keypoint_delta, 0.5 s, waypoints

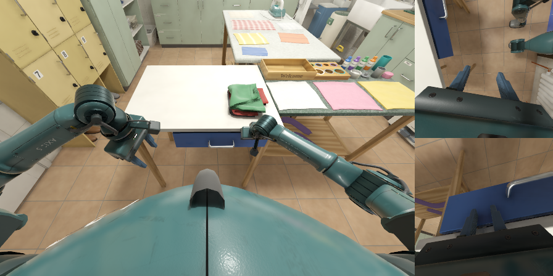R 194 561 446, -1 89 46, -100 -1 0, 30. L -182 393 249, 14 98 10, -29 14 -95, 60. Base. Head 0 52. Camera 1336, 0 78 62, 100 0 0

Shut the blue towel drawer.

R500500507500500500500500501 L500500500 B500500500
